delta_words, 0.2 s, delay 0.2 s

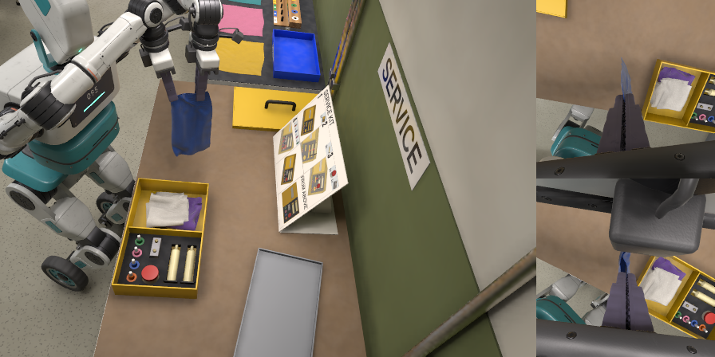R -164 790 920, 18 98 6, 35 -1 -94, 2. L -92 804 949, -6 100 -2, 35 0 -94, 2. Base. Camera 1131, 10 77 63, 99 -13 0

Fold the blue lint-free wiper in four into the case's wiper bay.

R right 0 tipaway 0 close 1 L right 0 tipaway 0 close 2 B500500375
